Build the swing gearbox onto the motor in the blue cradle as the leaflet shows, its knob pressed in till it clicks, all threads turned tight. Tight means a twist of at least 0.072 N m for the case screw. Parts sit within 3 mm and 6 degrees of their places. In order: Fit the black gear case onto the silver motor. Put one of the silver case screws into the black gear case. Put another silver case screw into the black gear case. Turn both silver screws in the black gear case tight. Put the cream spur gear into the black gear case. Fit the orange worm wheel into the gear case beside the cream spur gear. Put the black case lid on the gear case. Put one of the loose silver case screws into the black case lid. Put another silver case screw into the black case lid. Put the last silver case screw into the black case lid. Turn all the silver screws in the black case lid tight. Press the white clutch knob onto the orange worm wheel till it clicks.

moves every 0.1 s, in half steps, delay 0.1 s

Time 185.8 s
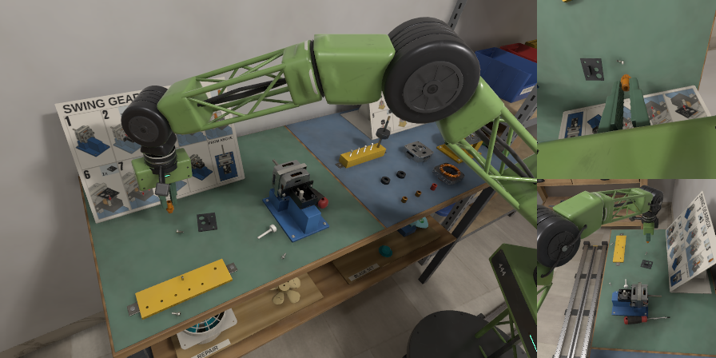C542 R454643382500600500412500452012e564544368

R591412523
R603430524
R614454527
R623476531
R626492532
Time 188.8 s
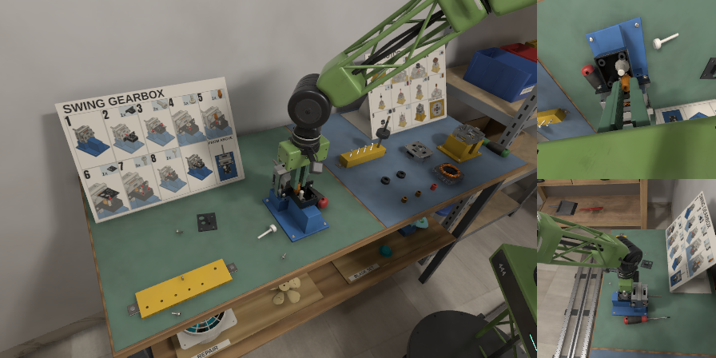C542 R529644400501600499412500452012e610502377

R500512500
R500508500
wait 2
R500502500
R500502500500500500510
R500502500500500500508
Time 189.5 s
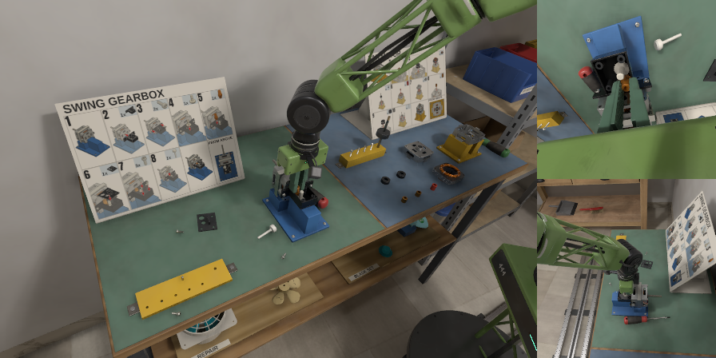C542 R529647400501600499412500453012e608503378

hold
hold
R500494500
R500468500500504500500
R497438499500510500514
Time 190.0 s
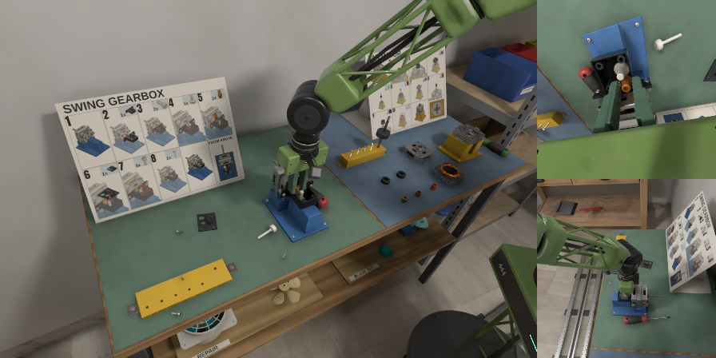C542 R529647400501600499412500453020e609503378

R487410498500532500500
R472402496500554500500
R443434490500566500500
R414478484500570500500
R402516484502572499500
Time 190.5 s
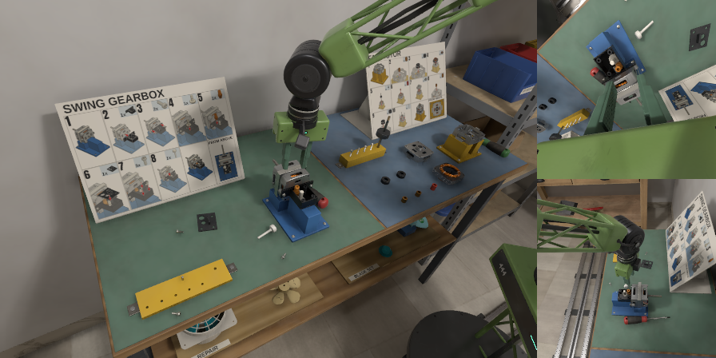C542 R523625399500600499401500488034e615498375

R415534486502574499500
R420552487500576500500
R427566488501576502500
R433572489501576502500
R433578489501576502500
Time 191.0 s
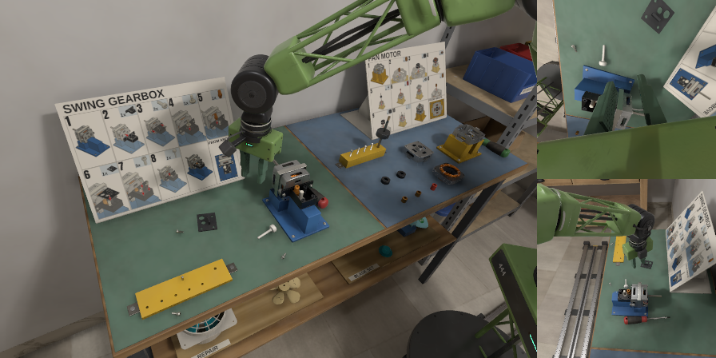C542 R499636395501600500417501555034e595512374

R430584488501576502500
R434580488501566502500
R443572490501552502500
R454558493500536500500
R464544494500522500500
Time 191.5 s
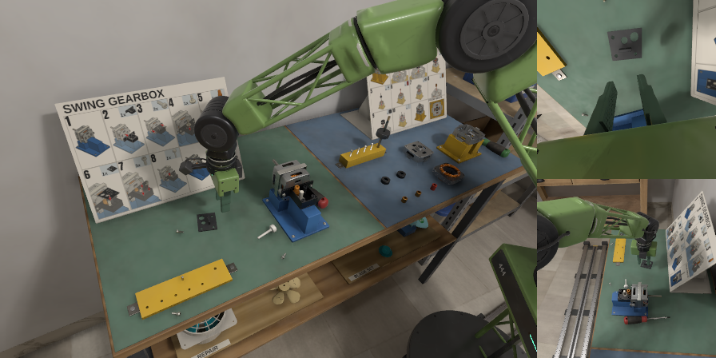C542 R481657392500600500467500594034e576530374

R477526497499512503500
hold
hold
R500500500500500500500
hold
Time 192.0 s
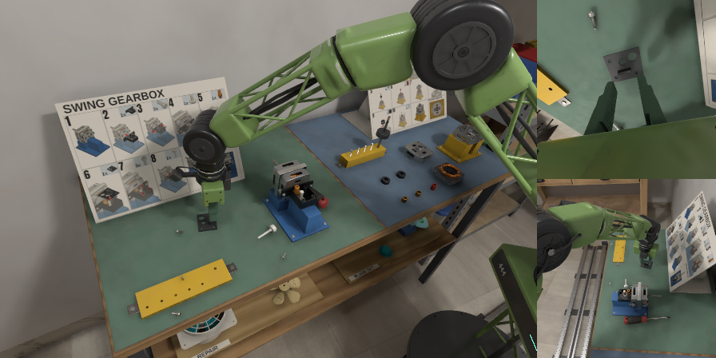C542 R476663391500600500478500597034e571536374

hold
hold
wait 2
R493520497
R488538496
R489538497
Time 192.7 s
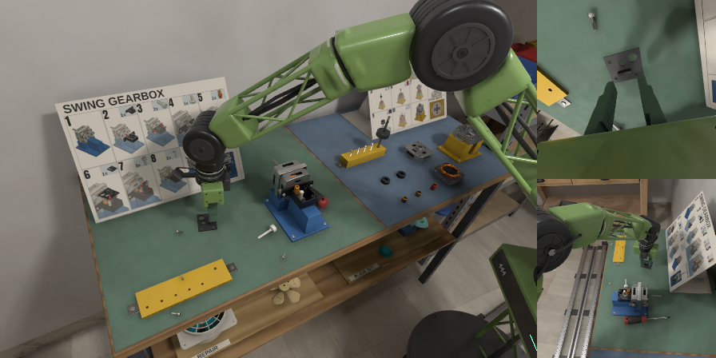C542 R476665391500600500478500598034e570537374

R497522499
R500510500
hold
hold
R500500500500500500466
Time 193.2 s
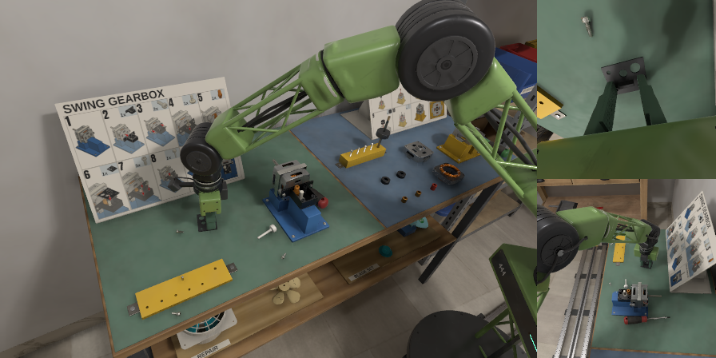C542 R474671391500600500478500597034e567541375

hold
hold
hold
hold
hold
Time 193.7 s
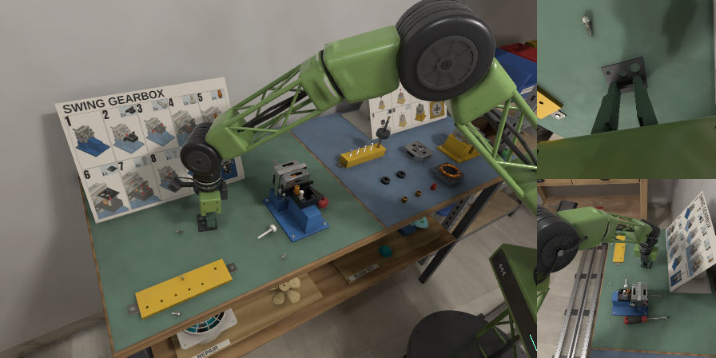C542 R474671391500600500478500597022e567541375

R500492500
R500476500
R500466500
R500466500
R500476500
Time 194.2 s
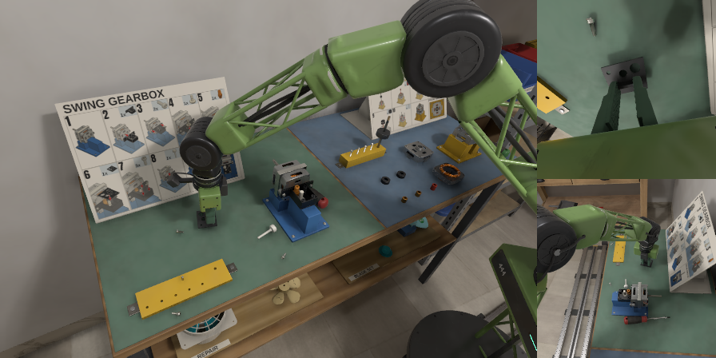C542 R474666391500600500478500597022e569538374

hold
hold
hold
hold
R517472501500498500500
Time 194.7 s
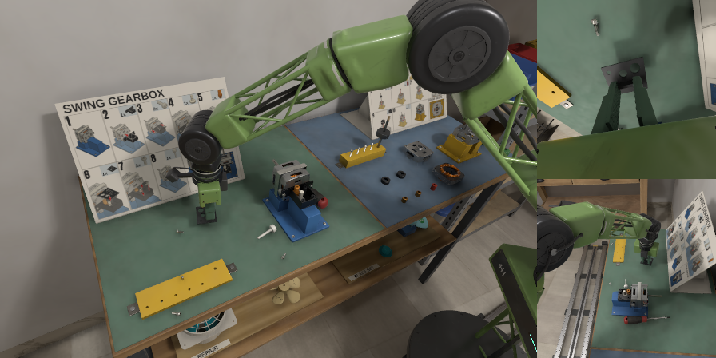C542 R474663391500600500478500597022e570537374

R539442502500496500500
R560412506500492500500
R574406507502488499500
R592410510502486499500
R608424510499486498500
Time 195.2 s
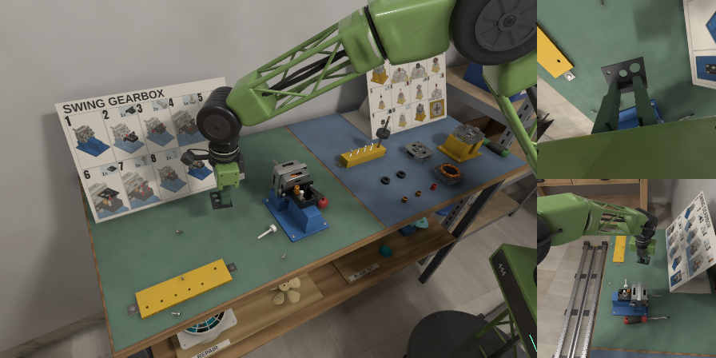C542 R486647392500600500472499596022e583522373

R620454514499484498500
R629476514499484498500
R631492512501486497500
R624500512501486497500
R604508510499490498500
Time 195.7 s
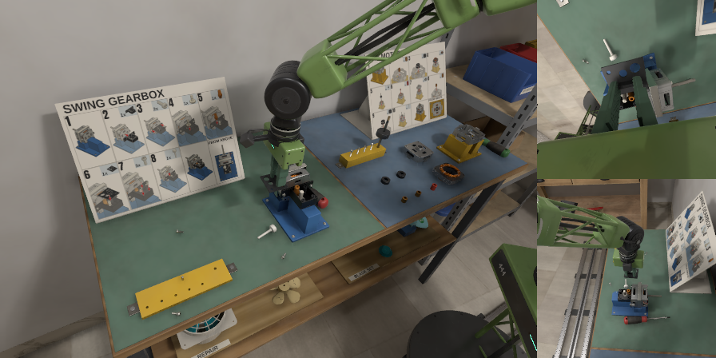C542 R519635395500600500459499591022e609502373

R579518511500494500500
R539530511500496500500
R506532510501496497500
R495524508501498497500
hold
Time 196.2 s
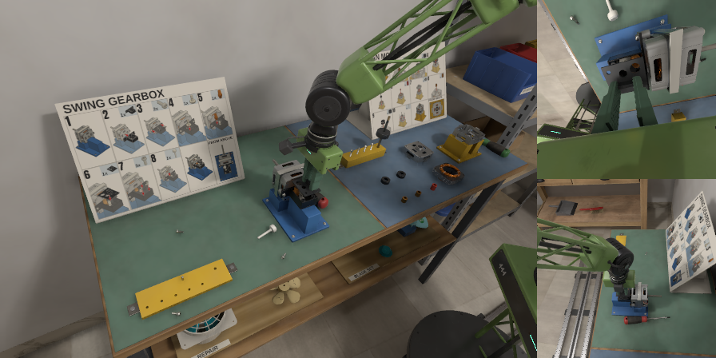C542 R536641398500600500452500588022e617498375

hold
R498502501
hold
hold
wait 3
R501504502502502499500
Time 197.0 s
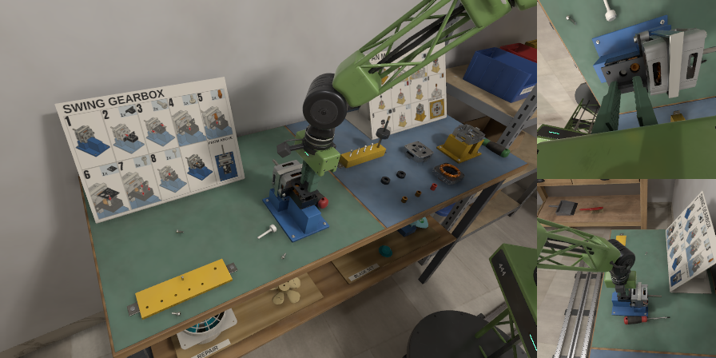C542 R536642399500600501452500588022e616498375

R501506502
R500510500502502499500
R500512500
R500516500
R500518500
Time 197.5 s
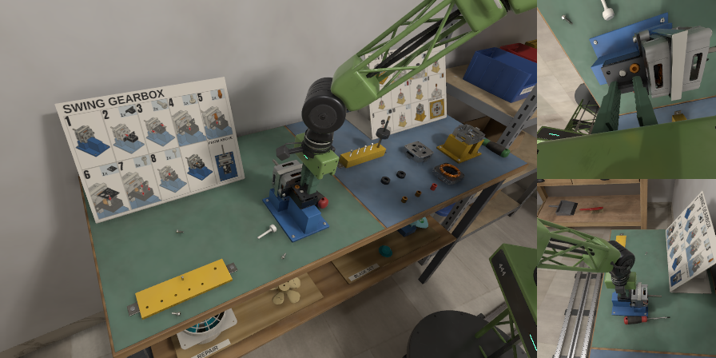C542 R536644399501600502454499589022e614499375

R500512500
hold
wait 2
R500500500500500500510
R500500500500500500506
hold
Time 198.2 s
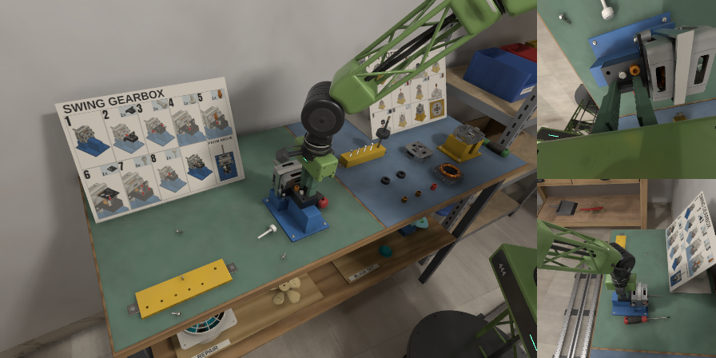C542 R536646399501600501454499589023e613500376

hold
R500496500
R500468500
R490444499500502500490
R446452488501506502500
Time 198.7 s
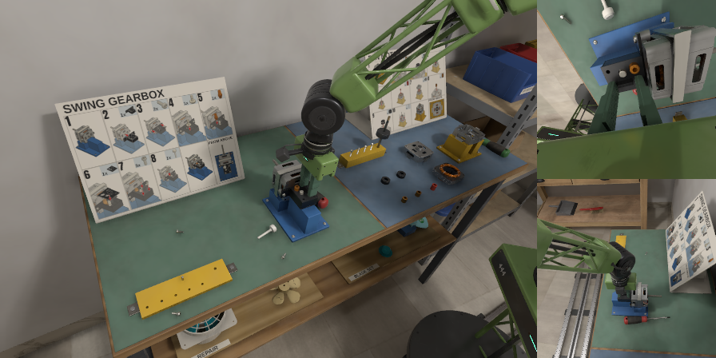C542 R536643399501600502454499589028e615499375

R398482477500512500500
R373504471499516498500
R370512473500518500500
R371526472499518503500
R374542473499520503500
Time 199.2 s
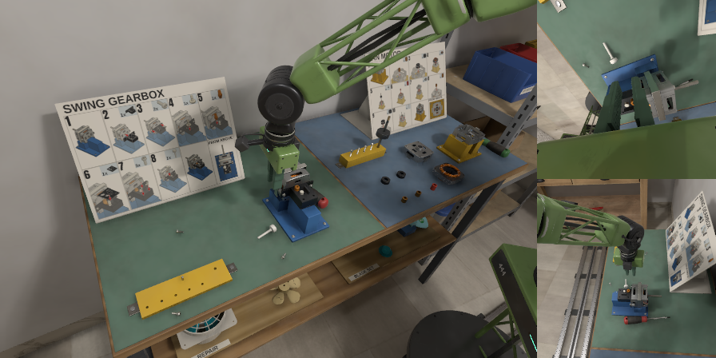C542 R510638393502600501465499593018e601507372

R377556473499520503500
R381564473499520503500
R385566476498520501500
R391566477499518503500
R403560481499514503500
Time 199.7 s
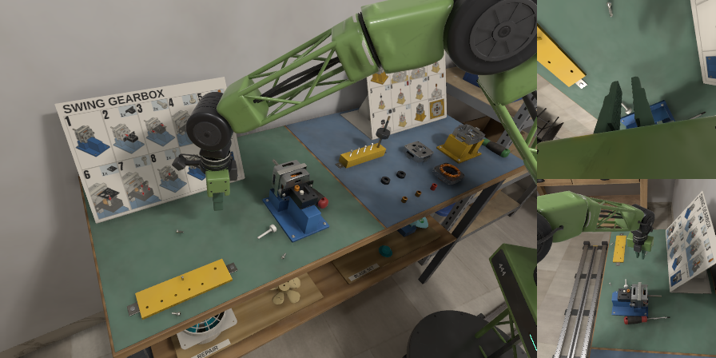C542 R477652386501600500483500599018e575530370

R419550481501510502500
R435540485501506502500
R454530490499504503500
R476514498
hold
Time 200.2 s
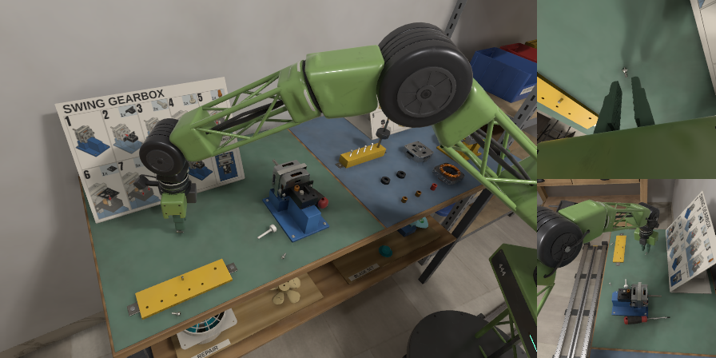C542 R457664381500600500491500600018e560550368

R499500498500500500500
hold
hold
hold
hold
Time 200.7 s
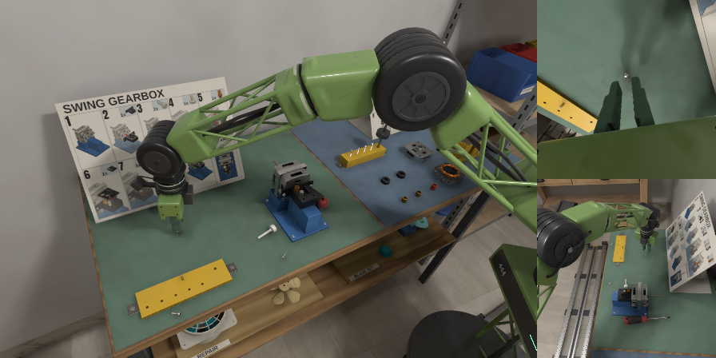C542 R456665381500600500492500600018e559551368

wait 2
R488514500500502500500
R478530499500504500500
R483536499
R493526500500502500500
R498518501
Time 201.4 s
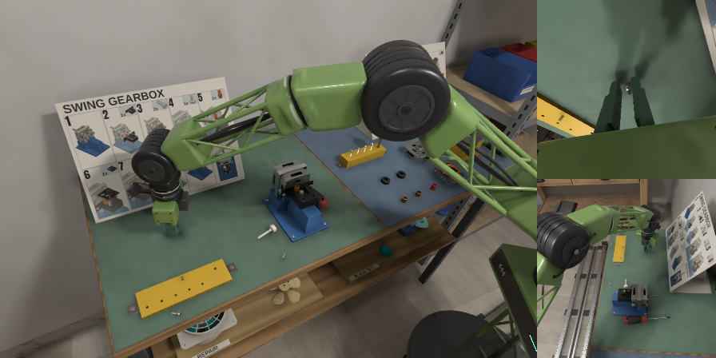C542 R453670381500600500494500600018e556556369

R498516501
R500506500
R500506500500500500482
hold
hold
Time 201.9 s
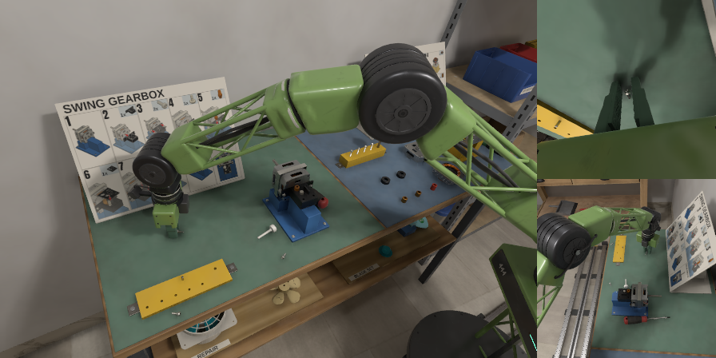C542 R453672381500600500494500600013e555557369

hold
hold
hold
R500498500
R500478500
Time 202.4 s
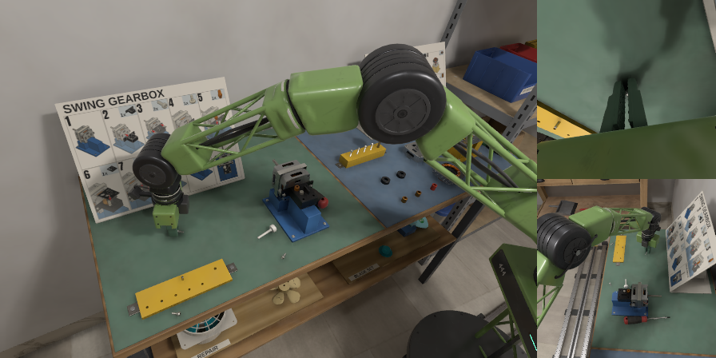C542 R453673381500600500494500600008e555557369

R500458500
R502464499
hold
hold
hold
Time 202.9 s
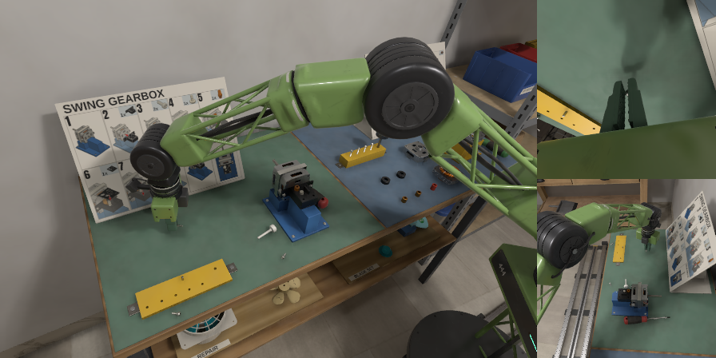C542 R453667381500600500494500600008e557554368

R528490504508476493500
R557482510516452484500
R569474510519436477500
R568478513520426472500
R566478512520422467500
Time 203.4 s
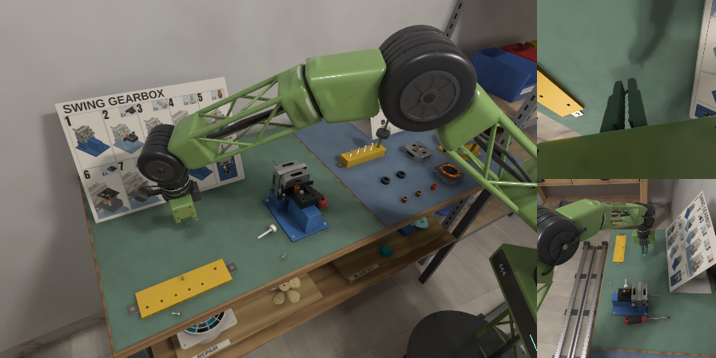C542 R464663383510599513457493590008e560549365

R562476514521422464500
R555480514519424461500
R552478513515424459500
R548480513513424455500
R547480512513426452500
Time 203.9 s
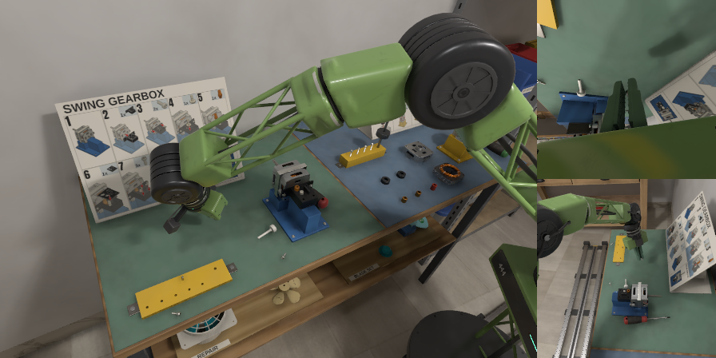C542 R480657387523588541407508536008e564542357

R544480511511428449500
R542478512510430447500
R539478511511430444500
R538478510511432444500
R538480510510434443500
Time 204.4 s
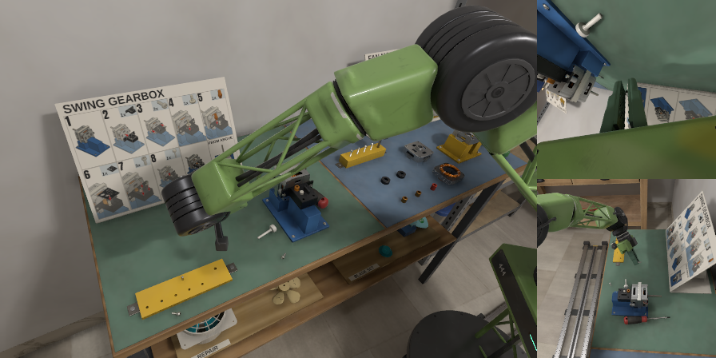C542 R492651390525570567419553475008e567538350

R537480508511436440500
R536478509511438437500
R536480509513440436500
R535480507513442436500
R534478506515444435500
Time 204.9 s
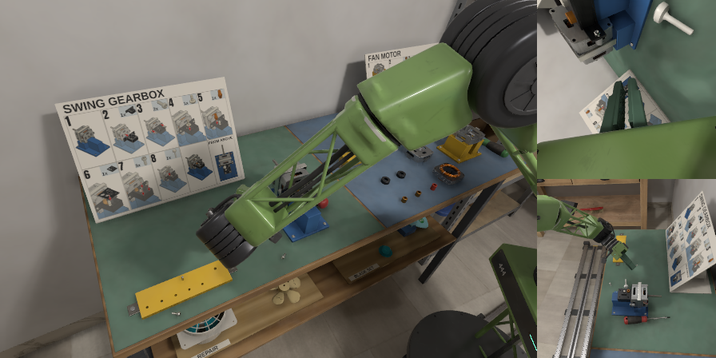C542 R502646393514549586486587452008e573532344

R535478507516444432500
R535480504517446431500
R535480504520448432500
R537480503523448433500
R539478502524450435500
